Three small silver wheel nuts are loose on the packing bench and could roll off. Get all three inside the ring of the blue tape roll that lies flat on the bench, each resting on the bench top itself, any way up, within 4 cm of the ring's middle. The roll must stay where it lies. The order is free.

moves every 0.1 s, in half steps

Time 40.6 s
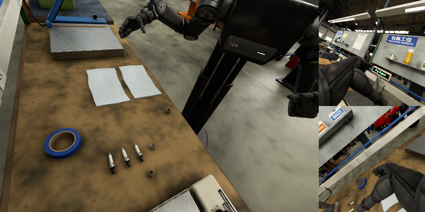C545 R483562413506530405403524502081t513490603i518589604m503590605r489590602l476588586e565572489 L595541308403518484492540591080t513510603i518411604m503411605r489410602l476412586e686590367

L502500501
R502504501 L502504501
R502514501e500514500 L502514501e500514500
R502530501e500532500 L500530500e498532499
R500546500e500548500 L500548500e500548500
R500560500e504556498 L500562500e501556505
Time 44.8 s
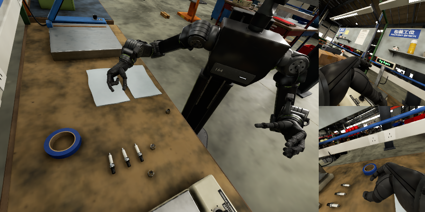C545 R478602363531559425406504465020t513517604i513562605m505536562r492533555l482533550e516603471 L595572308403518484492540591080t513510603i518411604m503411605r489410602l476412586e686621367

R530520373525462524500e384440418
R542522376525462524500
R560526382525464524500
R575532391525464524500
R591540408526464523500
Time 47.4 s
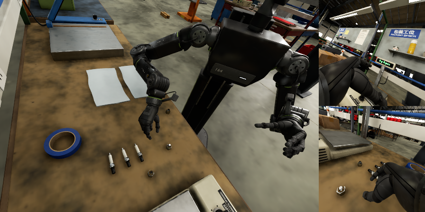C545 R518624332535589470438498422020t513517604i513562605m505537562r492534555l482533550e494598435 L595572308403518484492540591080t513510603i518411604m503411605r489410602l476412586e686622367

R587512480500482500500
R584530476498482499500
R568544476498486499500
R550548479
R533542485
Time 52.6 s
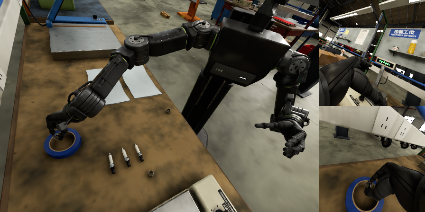C545 R436621318486594470408499540008t513524604i513552605m506538553r492535548l482535543e492570393 L595572308403518484492540591080t513510603i518411604m503411605r489410602l476412586e686621367

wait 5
R504498500
hold
hold
R503496502
hold
hold
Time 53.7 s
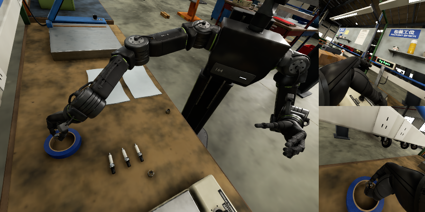C545 R436621318486594470408499540008t513524604i513552605m506538553r492535548l482535543e492570393 L595572308403518484492540591080t513510603i518411604m503411605r489410602l476412586e686621367

R499504495498508499500
R497514486498514499500
R497526482498520499500
R499536486499522502500
R501544494501518503500
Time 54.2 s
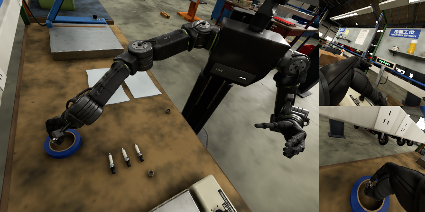C545 R435625315484594471412500548008t513524604i513552605m506538553r492535548l482535543e497572385 L595572308403518484492540591080t513510603i518411604m503411605r489410602l476412586e686621367

R503548499
R503542502
R503532502
R502518504
hold
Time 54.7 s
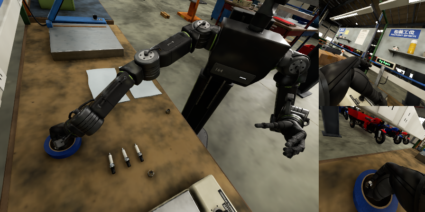C545 R435633315482594472415499552008t513524604i513552605m506538553r492535548l482535543e504575378 L595572308403518484492540591080t513510603i518411604m503411605r489410602l476412586e686621367

hold
hold
hold
R503498502
Rt501506499i501494499
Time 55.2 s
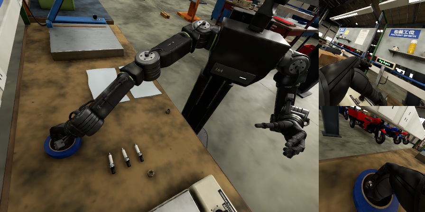C545 R435634315481594472415499552008t513524604i513552605m506538553r492535548l482535543e504576377 L595572308403518484492540591080t513510603i518411604m503411605r489410602l476412586e686621367

Rt500499500i500499500
Ri500501500
Rt500498500i500501500
Ri500502500
hold
hold
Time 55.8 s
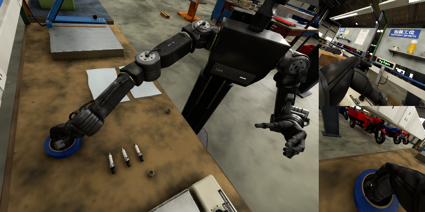C545 R435634315481594472415499552012t513522604i513555605m506538553r492535548l482535543e505576377 L595572308403518484492540591080t513510603i518411604m503411605r489410602l476412586e686621367

hold
R502490504i500501500m500499504r500499502l500500501
R502476504m500499506r500498503
R507456500498496499500i500501500
R516436496498490499500i500501500m500500504r500500504l501498503
R533426480496480500500m500499503
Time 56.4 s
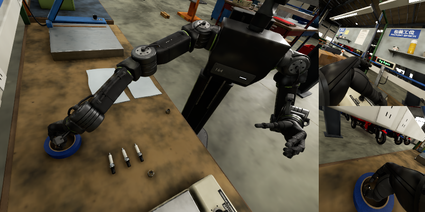C545 R436627314482594471413499549012t513522604i513556606m506537559r492534552l482534546e501573381 L595572308403518484492540591080t513510603i518411604m503411605r489410602l476412586e686621367

R551426458496470500500l500498503
R569438444494460499500m500500502r500500502e477474523
R584452443494456499500l500500501
R591468457494454499500m499500502r500500502l500500501
R597480467494452499500t499500500m499500501l501500501
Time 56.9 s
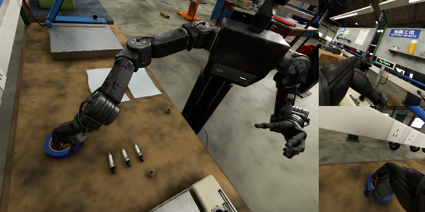C545 R451616304491593464403500524012t513522604i513557606m505536562r492534554l482532548e494569388 L595572308403518484492540591080t513510603i518411604m503411605r489410602l476412586e686621367

R598488477492452498500l500500502
R596494484492452498500
R596496488492452498500
R596500492494452499500e484500535
R595502497494452499500e484498537
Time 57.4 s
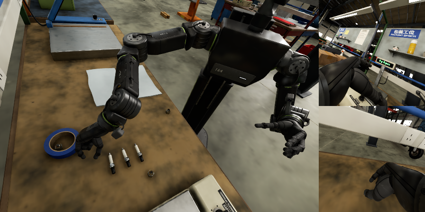C545 R470615301504591459400501491012t512522604i513557606m505536562r492534555l482532550e490570397 L595572308403518484492540591080t513510603i518411604m503411605r489410602l476412586e686621367

R596506500494452499500e486500534
R597508505492450498500e488504532
R601510507492450498500e490506529
R602514513494452499500e490506532
R607516516494452499500e492508528
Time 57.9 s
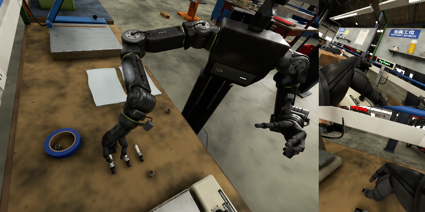C545 R490617302519589458409500459012t512522604i513557606m505536562r492534555l482532550e487570403 L595572308403518484492540591080t513510603i518411604m503411605r489410602l476412586e686621367

R607518520494454499500e494510525
R608522523494456499500e497510517
R599522522495462497500
R581520521497470498500
R558514516497480498500
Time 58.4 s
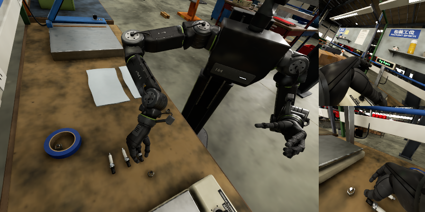C545 R509621305529587461422499438012t512522604i513557606m505536562r492534555l482532550e486572407 L595572308403518484492540591080t513510603i518411604m503411605r489410602l476412586e686621367

hold
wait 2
R503500502
hold
R503500499t500497500i499503500
R507510492500502500500t500496500i499504500
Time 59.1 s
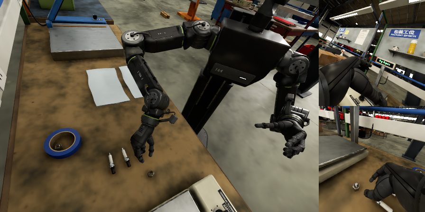C545 R513622307532587462425498434013t512521604i513557606m505536562r492534555l482532550e486573408 L595572308403518484492540591080t513510603i518411604m503411605r489410602l476412586e686621367

R512522484502504501500
R521536473502508501500i500502500
R524542468502510501500
R527544467500510500500
R525540471500508500500
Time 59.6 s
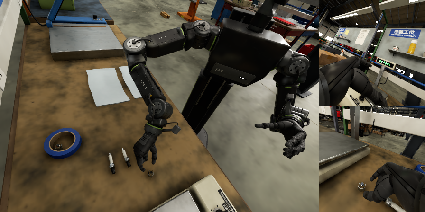C545 R516629301530587462422499438018t512518604i513561606m505536562r492534555l482532550e490577401 L595572308403518484492540591080t513510603i518411604m503411605r489410602l476412586e686621367

R519530476
R514520485
R507510492
hold
hold
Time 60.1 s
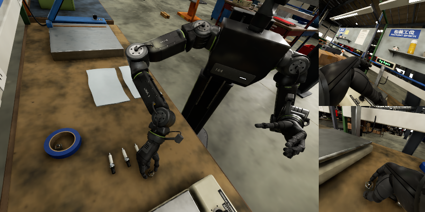C545 R518634298529587461421499439018t512518604i513561606m505536562r492534555l482532550e493581397 L595572308403518484492540591080t513510603i518411604m503411605r489410602l476412586e686621367

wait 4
R499498502
hold
hold
Rt500505500i500494500
hold
Rt500505500i500494500
Rt500504500i500493500
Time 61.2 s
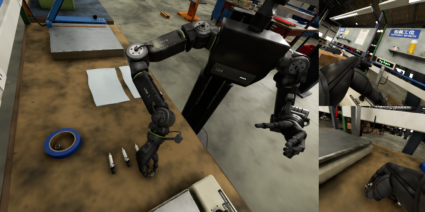C545 R518634298529587461420499439011t512522604i513556606m505536562r492534555l482532550e493581397 L595572308403518484492540591080t513510603i518411604m503411605r489410602l476412586e686621367

Rt500504500i500494500
Rt501500500i500497499
Rt501505499i501494498
R502500501t501510497i502490496m500500498r500500498l501501498
Rt501513496i502488496
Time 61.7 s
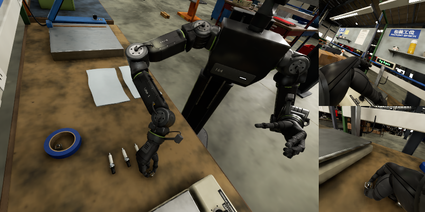C545 R518634298529587461420499439009t513523605i513552605m505536562r492534555l482533549e493581397 L595572308403518484492540591080t513510603i518411604m503411605r489410602l476412586e686621367

Rm501500497r500500497
R501490503t501513496m501500497l500500498
R499476502t501512497r499500498l500500498
R488454504i502488496m500500497r499500498
R469436512501500503500e481462516
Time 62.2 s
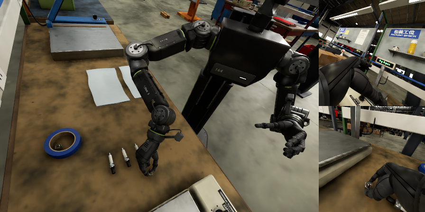C545 R517630298529587461420499439008t512524604i513552605m506537557r491534551l482533546e492579397 L595572308403518484492540591080t513510603i518411604m503411605r489410602l476412586e686621367

R443426521m500500497r500500498l500500498e472452530
R413426532502500504500e468448546
R390436539505500503500e469452556
R376448542505502503500m500501498r500501498l500501498e473460561
R368462544505502503500e477466561
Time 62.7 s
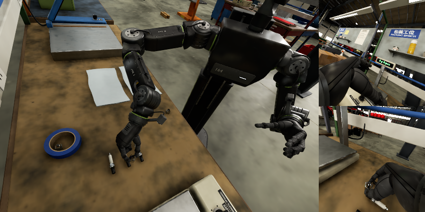C545 R498617304527589463420499440008t512524604i513552605m506537554r492534549l482534544e486570407 L595572308403518484492540591080t513510603i518411604m503411605r489410602l476412586e686621367

R367474546505502503500e482472557
R364482546506502506500e486476550
R364488546506502506500t502512497m500500499r500501499l500501500e490480540
R364496546506502506500
R364502546506502506500
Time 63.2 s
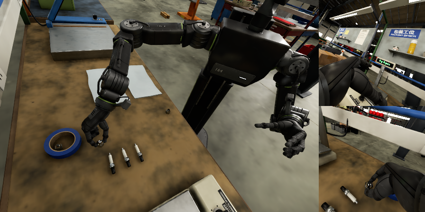C545 R470615313524591466420499440008t512524604i513552605m506538553r492536547l481535543e483565417 L595572308403518484492540591080t513510603i518411604m503411605r489410602l476412586e686621367

R364506546
R364512546504502505500
R369518547504502505500
R375522544504502505500
R393522538504502505500
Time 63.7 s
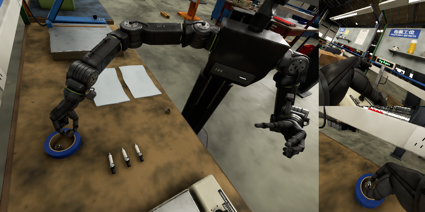C545 R442618322521593469419499441008t512524604i513552605m506538552r492536547l481535543e483566418 L595572308403518484492540591080t513510603i518411604m503411605r489410602l476412586e686621367

R414520530
R443516521
hold
R490504505
hold
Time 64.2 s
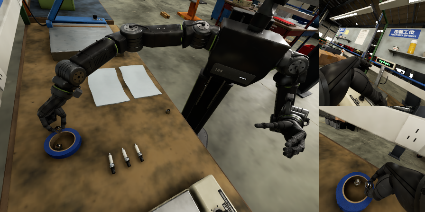C545 R432621325520593470419499441008t512524604i513552605m506538552r492536547l481535543e484568414 L595572308403518484492540591080t513510603i518411604m503411605r489410602l476412586e686621367

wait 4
R503496502
R504496500
hold
hold
hold
R503496502t503513497i501489497
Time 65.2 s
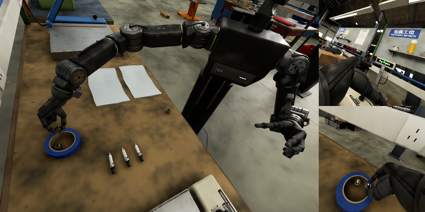C545 R433621325520593470419498442008t512524604i513552605m506538552r492536547l481535543e484568414 L595572308403518484492540591080t513510603i518411604m503411605r489410602l476412586e686621367

hold
R504498500
R510506492
R515516483500498500500t501511497i502487496
R516530482
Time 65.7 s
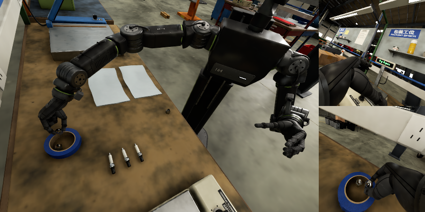C545 R434623324520593470419499441008t514525604i513553606m506537552r492536547l481535543e484568413 L595572308403518484492540591080t513510603i518411604m503411605r489410602l476412586e686621367

R515544483
R511548490
R507546497e507516476
R503536499
R502526501
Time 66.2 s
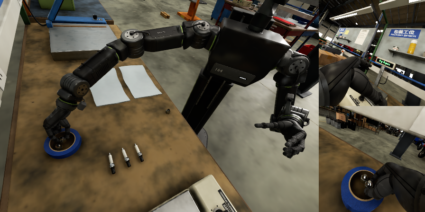C545 R435632322520593470419499441008t514525604i513553606m506537552r492536547l481535543e486572409 L595572308403518484492540591080t513510603i518411604m503411605r489410602l476412586e686621367

hold
hold
hold
hold
Rt500505498i501493498
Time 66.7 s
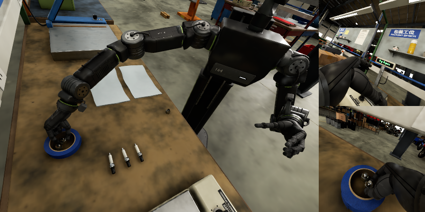C545 R435633322520593470419499441008t514525604i513553606m506537552r492536547l481535543e486573408 L595572308403518484492540591080t513510603i518411604m503411605r489410602l476412586e686621367

Rt499500500i500499500
Rt500499500i500501500
Rt501499500i500502500
Rt501499500i500502500
Rt501498500i500503500
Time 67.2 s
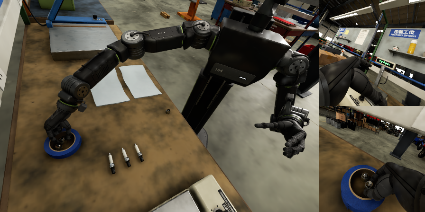C545 R435633322520593470419499441011t514523604i513555606m506537552r492536547l481535543e486573408 L595572308403518484492540591080t513510603i518411604m503411605r489410602l476412586e686621367

Rt500498500
hold
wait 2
R503490502
R503476502
R509456505500498500500i500501500m500500502r500500501l500499501
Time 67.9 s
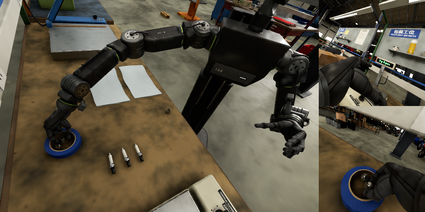C545 R435632322520593470419499441014t514521604i513558606m506537552r492536547l481535543e486572409 L595572308403518484492540591080t513510603i518411604m503411605r489410602l476412586e686621367

R520434510500492500500t499501500i500500499m500499505r500499504l500500502
R542424523500486500500r500499503l500499503
R569424540501476498500m499500505r500499505l501498505
R593434554499470497500m499500505r500499504
R609448564499464497500i500499500m500500502r500499504l500500502
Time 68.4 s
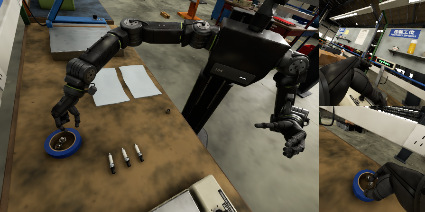C545 R446618328524593473427499431013t513522604i513558605m505536560r492534553l482533548e482565422 L595572308403518484492540591080t513510603i518411604m503411605r489410602l476412586e686621367

R618460567498460496500m500500502r500500502l500500501
R623472567499458495500m500500502r500500502l500500501
R625480568499456495500
R625486568500454493500
R624492570501452494500l500500501
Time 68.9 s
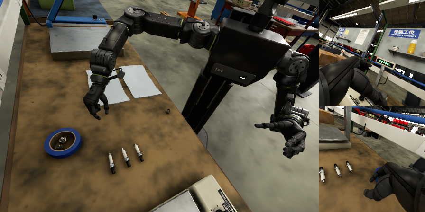C545 R470614342532592480450499413012t513522604i513557605m505536562r492534556l482533549e483559441 L595572308403518484492540591080t513510603i518411604m503411605r489410602l476412586e686621367

R625496568500450493500
R625500568499450495500
R625504568499452495500
R625506568499454495500
R625512568500454496500e513488541
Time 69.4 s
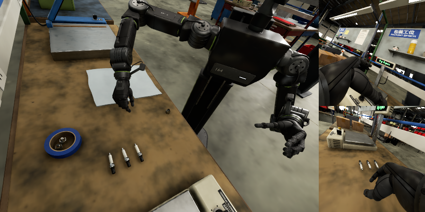C545 R495614356539591491480499402012t513522604i513557605m505536562r492534556l482533550e486553453 L595572308403518484492540591080t513510603i518411604m503411605r489410602l476412586e686621367

R623516567500456496500
R623520567500458496500
R619522565499462495500
R613526564499466495500
R598526555500472496500
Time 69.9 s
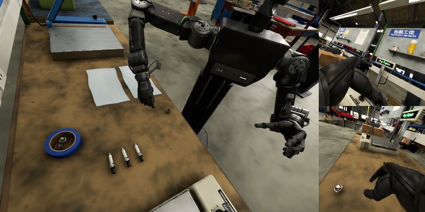C545 R518619370542591502507498400012t513522604i513557605m505536562r492534556l482533550e488551459 L595572308403518484492540591080t513510603i518411604m503411605r489410602l476412586e686621367

R579524543499478497500
R554518530501486498500
R532508517
hold
hold
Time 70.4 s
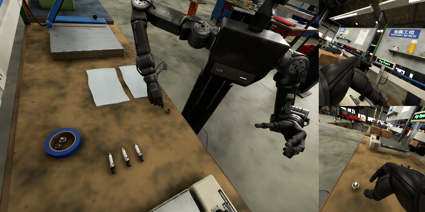C545 R527622374543590505515499401012t513522604i513557605m505536562r492534556l482533550e489551460 L595572308403518484492540591080t513510603i518411604m503411605r489410602l476412586e686621367

R503500502
hold
R503502502t500497500i500503500
R512512500500504500500t500496500i500504500
R522524499500508500500
R533538499500516500500
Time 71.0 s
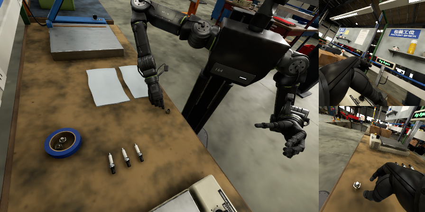C545 R528624374543590504512499401018t513518605i513561605m505536562r492534556l482533550e488551459 L595572308403518484492540591080t513510603i518411604m503411605r489410602l476412586e686621367

R540544499498520499500
R542544500498518499500
R540538499498514499500
R532530501498508499500
R523520500
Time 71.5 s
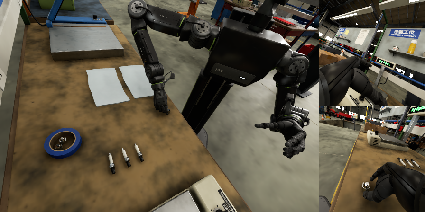C545 R535632374544590500502499400018t513518605i513561605m505536562r492534556l482533550e486555454 L595572308403518484492540591080t513510603i518411604m503411605r489410602l476412586e686621367

R513512501
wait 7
R502500501
hold
hold
hold
Rt500506500i500496500
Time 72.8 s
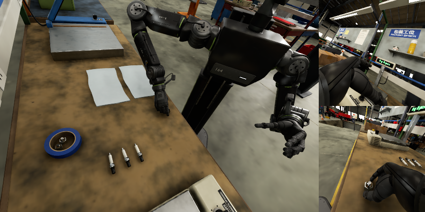C545 R537634374544590499501498400018t513518605i513561605m505536562r492534556l482533550e486556453 L595572308403518484492540591080t513510603i518411604m503411605r489410602l476412586e686621367

hold
Ri500496500
Rt500505500i500496500
Rt500504500i500496500
Rt500504500i500495500
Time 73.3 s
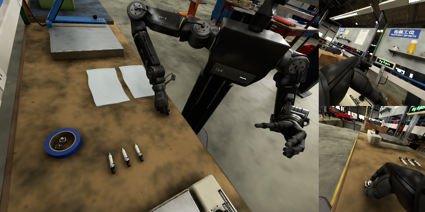C545 R537634374544590499502498400008t513525605i513555606m505536562r492534556l482533550e486556453 L595572308403518484492540591080t513510603i518411604m503411605r489410602l476412586e686621367

Rt500501500i500499500
Rt500505498i501495498r500500499l501500499
Rt500510497i501491497m500500498r500500497l501500498
Rt501512496i502488496m500500497
R502490501i501489497l501500498
R500476500m500500497r500500498l500500498
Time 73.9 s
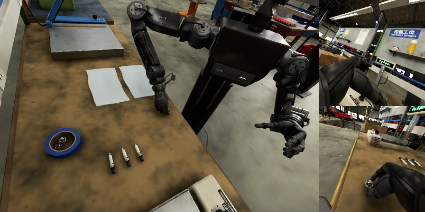C545 R537634374544590499502498400006t513527604i513554605m505536559r492534553l483533548e486556453 L595572308403518484492540591080t513510603i518411604m503411605r489410602l476412586e686621367

R489456495500502500500m500500497r500500498
R472438485501506503500r500500498l500500498
R448426471501510503500
R423426458501514503500m500500497r500500498l500501498
R401434447501518503500
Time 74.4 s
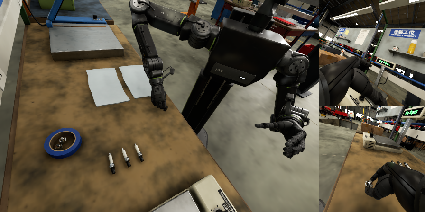C545 R529622370543590498497499400006t513527604i513554605m505537556r492534551l482533545e487551457 L595572308403518484492540591080t513510603i518411604m503411605r489410602l476412586e686621367

R389446440501520503500
R382456436501522505500m500501498r500501498l500501498
R379466434501522505500
R377476433501524505500
R374482433501524505500
